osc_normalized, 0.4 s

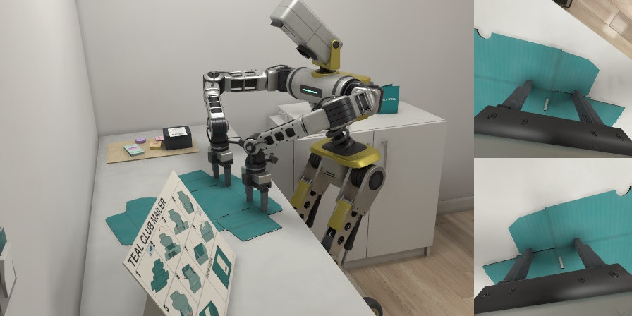R 450 -111 815, 1 0 -100, 6 100 0, 80. L 463 131 815, 1 0 -100, 6 100 0, 80. Base. Camera 1266 1288 1534, -50 -79 -37, -83 55 -5

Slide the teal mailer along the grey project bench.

[-0.353, 0.017, 0.001, 0.000, 0.000, 0.000, -0.45, -0.352, 0.023, 0.002, 0.000, 0.000, 0.000, -0.45, 0.000, 0.000, 0.000]
